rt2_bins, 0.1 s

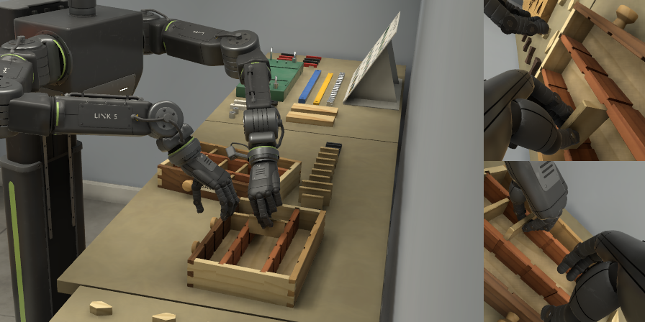R 562 -222 124, 1 1 -100, 96 29 1, 39, tips 13 14 104, 18 65 106, 3 65 105, -10 65 103, -23 67 91. L 627 -119 74, 31 6 -95, -28 96 -3, 3, tips 11 -30 105, 19 -45 106, 5 -46 105, -8 -36 47, -18 -35 43. Base. Camera 1194 -1267 720, -45 81 -38, 87 50 4

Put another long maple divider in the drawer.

0 128 128 128 128 128 128 133 128 128 128 128 128 128 128 128 128 128 128 128 128 128 128 128 128 123 129 126 130 255 128 128 128 128 128 128 128 128 128 128 128 128 128 128 128 128 128 128
